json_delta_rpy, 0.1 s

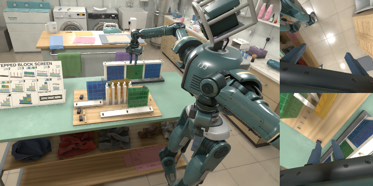R 267 -592 260, 2 2 -100, 78 -62 0, 30. L 238 303 373, 0 -1 -100, 57 82 -1, 110. Base. Camera 588 738 855, -24 -81 -53, -97 24 7

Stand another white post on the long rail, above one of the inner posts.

{"right": {"position": {"x": 3.4, "y": 13.1, "z": -4.1}, "rotation": {"roll": -1.0, "pitch": 0.4, "yaw": 4.0}}}
